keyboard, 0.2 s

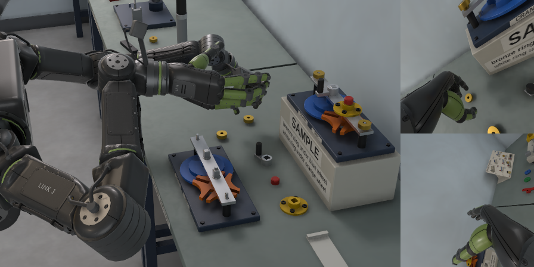R 66 545 1072, 75 -4 66, 65 21 -73, 96, tips 15 -12 123, 21 106 124, 4 106 125, -13 107 122, -28 104 102. L 118 951 1601, -1 100 2, -88 -1 -48, 29, tips 15 -16 124, 15 -77 125, 6 -44 73, -10 -40 65, -22 -39 59. Base. Camera 1027, -1 54 84, 100 1 0

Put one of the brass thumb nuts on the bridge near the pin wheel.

L> d7 f16 w20 k1 q1 x2 index 0 1 0 middle -1 0 1 ring 0 1 1
